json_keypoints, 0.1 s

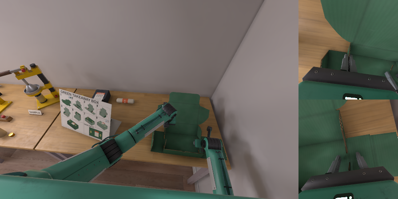R 502 -310 903, 41 -3 -91, -4 -100 1, 50. L 589 -75 962, 13 0 -99, -4 -100 -1, 2. Base. Camera 134 5 1732, 67 5 -74, 7 -100 0
{"right": {"points": [453.1, -307.2, 1012.0, 503.7, -275.4, 902.2, 500.8, -345.4, 903.0]}, "left": {"points": [573.1, -74.7, 1081.2, 588.2, -85.8, 962.1, 589.1, -63.5, 962.2]}, "base": [0.0, 0.0, 0.000]}

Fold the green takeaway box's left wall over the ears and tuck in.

{"right": {"points": [452.6, -307.3, 1011.1, 503.6, -275.6, 901.5, 500.6, -345.5, 902.2]}, "left": {"points": [543.7, -72.7, 1077.2, 576.3, -83.3, 961.8, 577.1, -63.3, 961.9]}, "base": [0.0, 0.1, 0.000]}
